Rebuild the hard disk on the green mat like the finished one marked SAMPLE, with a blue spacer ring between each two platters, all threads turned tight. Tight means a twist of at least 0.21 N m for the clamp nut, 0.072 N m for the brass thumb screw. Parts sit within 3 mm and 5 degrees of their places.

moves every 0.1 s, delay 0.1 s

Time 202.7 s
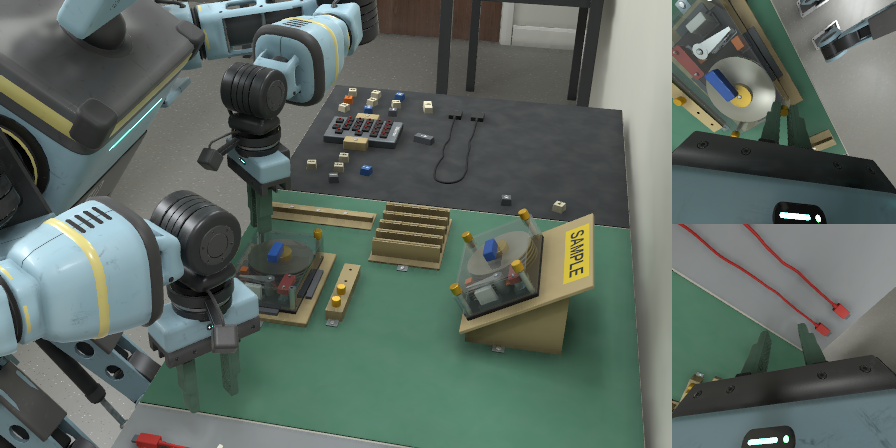C531 R470677450501600500419501441039e409619402 L475680546499600498467501594011e508620617

L500500500500557500500
L500500500500556500500e500504499
L500500499500557500500
L500500499500557500500e500502498
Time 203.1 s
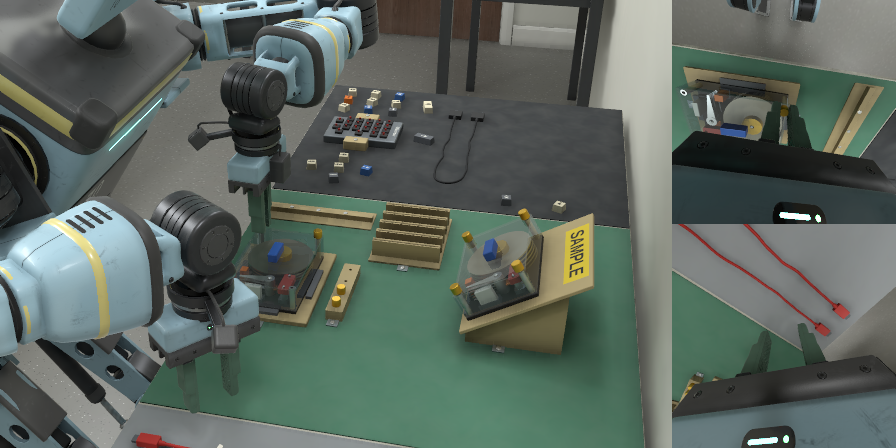C531 R470677450501600500419501441039e409619402 L475680546499600498550502587011e508622617

L500500499500556500500
L499500500500553500500
L499500500500533500500e500499500
L500500500500512500500
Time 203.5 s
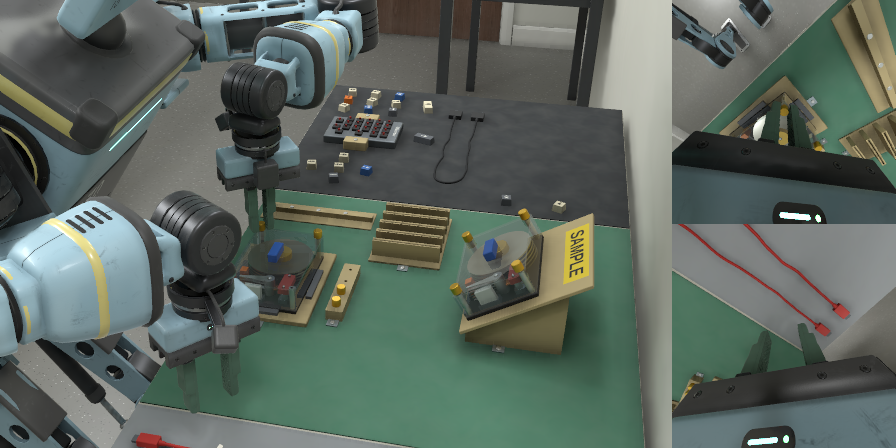C531 R470677450501600500419501441039e409619402 L475680546499600498597502526012e508623617

hold
hold
L500500500500524500500
L500500500500544500500
